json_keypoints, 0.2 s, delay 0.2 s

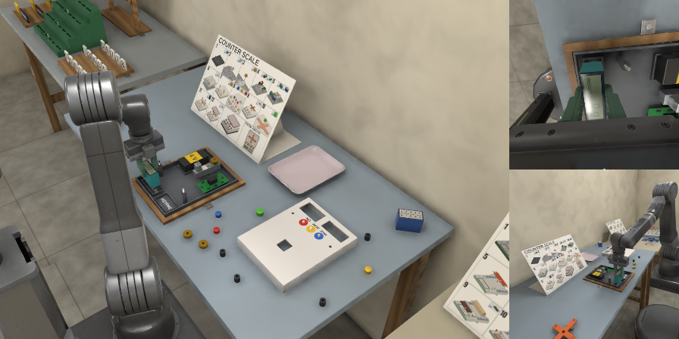R 296 398 75, 0 0 -100, 100 -2 0, 29. Base. Camera -113 -708 1050, 45 61 -65, 80 -60 -1
{"arm": {"points": [295.6, 398.9, 194.8, 271.2, 398.9, 74.8, 320.1, 397.8, 74.8]}, "base": [0.0, 0.0, 0.000]}

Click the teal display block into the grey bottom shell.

{"arm": {"points": [296.0, 397.8, 188.2, 285.9, 397.7, 68.2, 306.1, 397.2, 68.2]}, "base": [-0.2, 0.2, 0.000]}
